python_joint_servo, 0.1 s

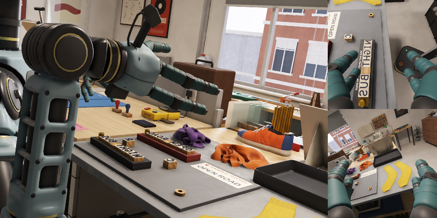R joints 21 35 48 143 -92 92 -65, 383 -293 398, 85 51 -12, 44 -82 -37, 112, tips 19 -66 131, 19 66 131, -19 66 131, -19 -66 131. L joints -41 55 78 114 121 -106 35, 293 419 228, 32 -64 -70, -90 -44 0, 84, tips 19 50 131, 19 -50 131, -19 -50 131, -19 51 131. Torso joints 685. Base. Camera 232 -885 458, 21 96 -19, 97 -19 13
right.servo_j([0.361, 0.606, 0.844, 2.497, -1.606, 1.602, -1.137])
right.gripper.move(0.112)
right.move_thumb(0.019, -0.066, 0.131)
right.move_index(0.019, 0.066, 0.131)
right.move_middle(-0.019, 0.066, 0.131)
right.move_ring(-0.019, -0.066, 0.131)
left.servo_j([-0.719, 0.956, 1.356, 1.989, 2.120, -1.858, 0.616])
left.gripper.move(0.084)
left.move_thumb(0.019, 0.050, 0.131)
left.move_index(0.019, -0.050, 0.131)
left.move_middle(-0.019, -0.050, 0.131)
left.move_ring(-0.019, 0.051, 0.131)
torso.move(0.685)
base.move(0.000, 0.000, 0.000)

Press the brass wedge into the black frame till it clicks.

finish()
